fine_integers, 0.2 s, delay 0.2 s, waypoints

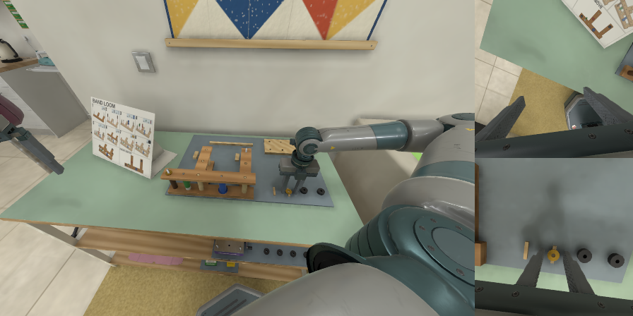R 367 -415 26, 0 0 -100, -53 -85 0, 42. L 632 336 252, 0 0 -100, 0 -100 0, 128. Base. Head -28 43. Camera 125 -39 582, 64 -34 -69, -47 -88 0
36685,-41545,2638,30187,-8644,2,4191,63171,33559,25177,31413,16,-36,12800,0,0,0,-4880,7562

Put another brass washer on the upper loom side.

36685,-41545,2638,30130,-8779,-59,395,63160,33602,25129,31411,16,-20,12800,41,40,1,-4783,7579
